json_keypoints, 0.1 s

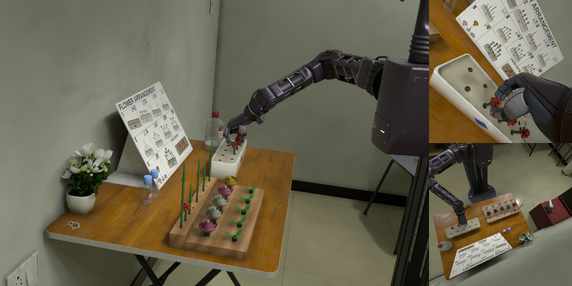R 463 -432 104, -4 -18 -98, 98 -18 -1, 22, tips 12 22 105, 20 57 105, 6 57 106, -9 34 52, -19 33 47. Base. Camera 559 1144 616, -1 -95 -31, -100 -1 7
{"arm": {"points": [467.8, -410.0, 222.3, 442.3, -427.8, 104.5, 483.7, -435.5, 104.2], "thumb": [12.1, 21.9, 104.7], "index": [20.0, 56.7, 105.4], "middle": [5.5, 56.7, 105.8], "ring": [-8.6, 34.4, 52.3], "little": [-18.6, 33.4, 47.4]}, "base": [0.0, 0.0, 0.000]}

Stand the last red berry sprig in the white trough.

{"arm": {"points": [467.5, -410.1, 223.7, 440.5, -427.5, 105.9, 485.0, -435.9, 105.6], "thumb": [13.1, 18.9, 104.7], "index": [20.0, 59.7, 105.4], "middle": [5.3, 59.7, 105.8], "ring": [-8.6, 34.4, 54.7], "little": [-17.9, 33.4, 48.0]}, "base": [0.0, -0.1, 0.000]}
